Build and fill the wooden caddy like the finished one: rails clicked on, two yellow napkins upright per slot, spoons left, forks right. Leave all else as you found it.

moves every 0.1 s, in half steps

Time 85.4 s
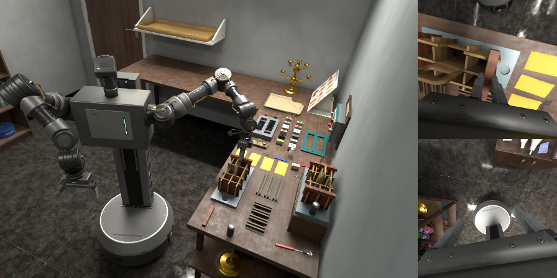C536 R376730445500600500400500504110e333619470 L559740533494599487541514590017e527647588

L499504496517500492500
L500504497514500492500
L503506503516500493500
L503506503511500495500
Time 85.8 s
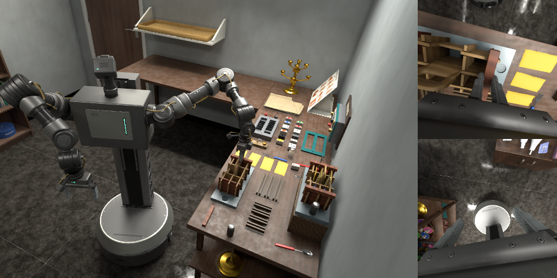C536 R375730444500600500400500504110e333619470 L559741533499600499541502591017e530645582

L503508503
L501510501503500500500
L501512501
L500516500
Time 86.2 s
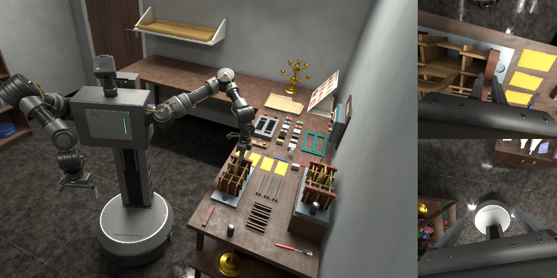C536 R375730444500600500400500504110e333619470 L559741533500600500541500591017e531644580

L500520500
L503502500
hold
hold
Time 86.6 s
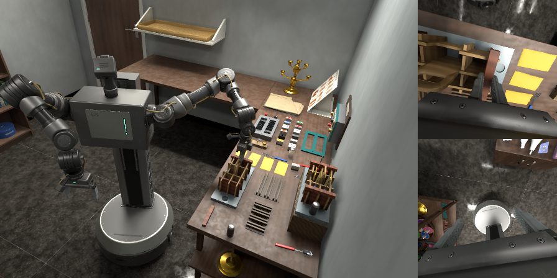C536 R376731444500600500400500504110e333619470 L560741533500600500541500591017e531644580

hold
hold
L500500500500500500500
L499500501500500500519
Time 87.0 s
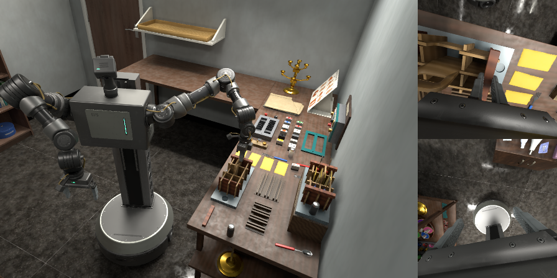C536 R375730444500600500400500504110e333619470 L560741533500600500541500591017e531644580

hold
hold
hold
L499500499
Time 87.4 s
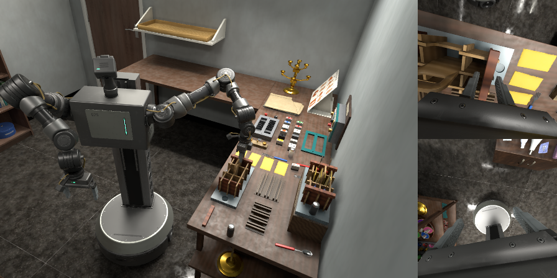C536 R375730444500600500400500504110e333619470 L559741533500600500541500591036e531644580

hold
L500496500
L500474500
L500448500500500500506
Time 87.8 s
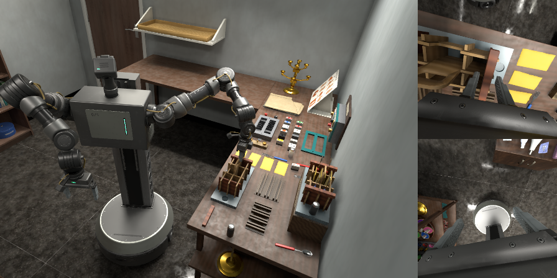C536 R376730444500600500400500504110e333619470 L560738533500600500541500591036e530643580

L495418491500504500500
L486406480500512500500
L466430444500532500500
L447466410500550500500
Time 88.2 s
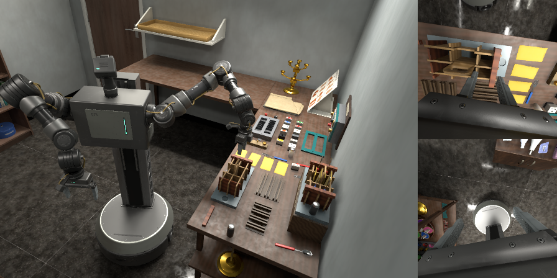C536 R375730445500600500400500504110e333619470 L555722526500600500554500584042e526634578

L436492390500560500500
L436500387500562500500
L433500387499564501500e526488409
L432500388499564501500e523490403
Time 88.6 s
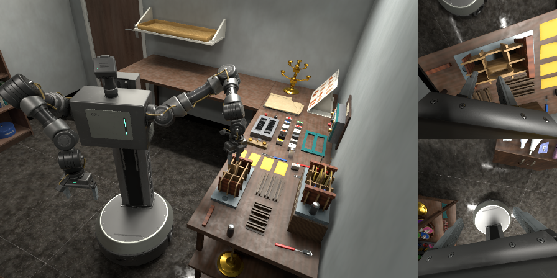C536 R376730444500600500400500504110e333619470 L544722506501600500582499558042e532632563

L433500390499564501500e522500399
L433502387500562500500
L436500387500562500500
L435500388499562501500
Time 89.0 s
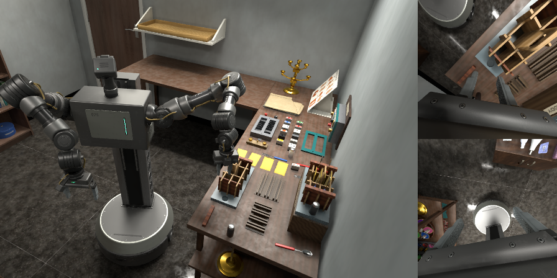C536 R376731444500600500400500504110e333619470 L529722480501600501599499511042e536633540

L435498388499562501500e486486384
L436502390499562501500e469474380
L440524400499556501500
L450554415497546500500
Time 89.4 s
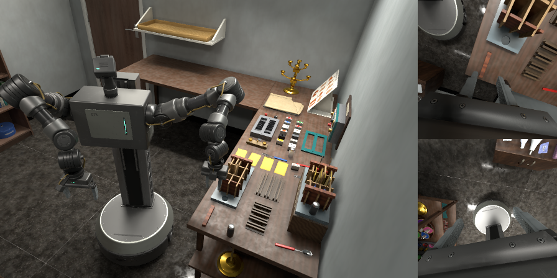C536 R375731444500600500400500504110e333619470 L516726459500600501596500471042e532629516

L473588448497526500500
L492612480
L503618497499502501500
L504608502
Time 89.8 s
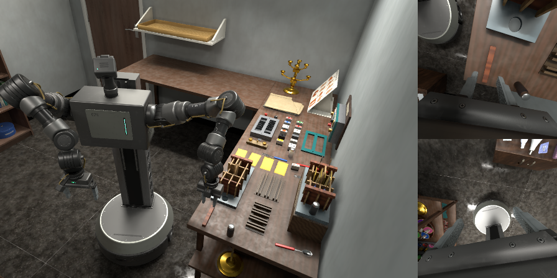C536 R376730444500600500400500504110e333619470 L514748455500600501593501462042e532639502

L501582501
L500554500
L499526499
hold
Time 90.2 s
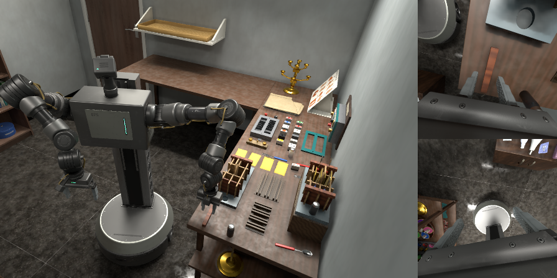C536 R375731444500600500400500504110e333619470 L514758455500600500593500463042e532646497

hold
hold
hold
L503520500500498500500
